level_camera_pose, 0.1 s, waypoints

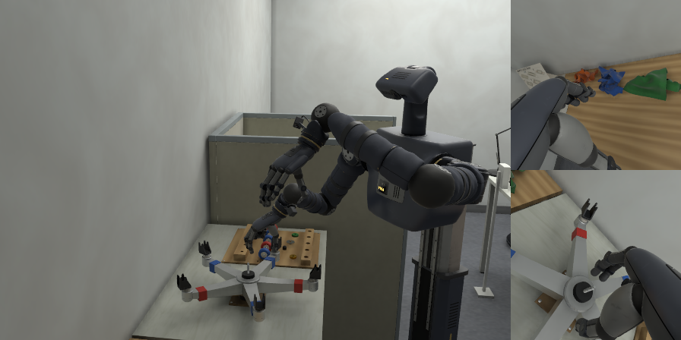R 26 717 1616, -1 100 2, -100 0 -7, 63, tips 15 8 124, 24 86 126, 6 86 126, -10 40 66, -22 39 60. L 73 393 1205, 0 100 0, 90 0 43, 96, tips 15 12 123, 21 -106 124, 4 -106 125, -13 -107 122, -28 -104 102. Base. Camera 1672, 0 26 97, 100 0 0
R507679654499600502400500493063t500500500i500500500m500500500r500500500l500500500 L518598551500600500590500543096t500500500i500500500m500500500r500500500l500500500 B500500500

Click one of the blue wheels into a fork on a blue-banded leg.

R508677677500600500401500515062r500500499
